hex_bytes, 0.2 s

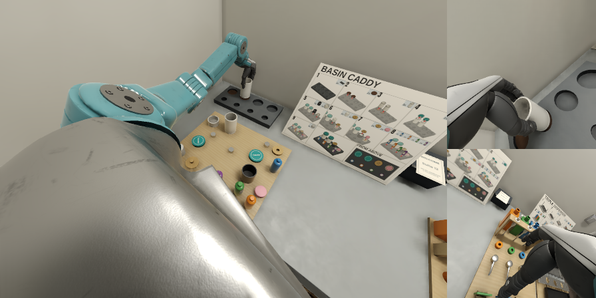R 536 337 -155, 1 100 0, 83 -1 56, 96, tips 15 -12 123, 21 106 124, 4 106 125. L 119 430 702, 0 100 0, -59 1 -81, 47, tips 15 -14 124, 21 -76 126, 4 -76 125. Base. Camera 538, 0 82 57, 100 0 0

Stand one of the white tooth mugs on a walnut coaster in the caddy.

8008008008008008000008008008008008008008008008008008038388067D87FEAB0800800800800800800800800800800800800
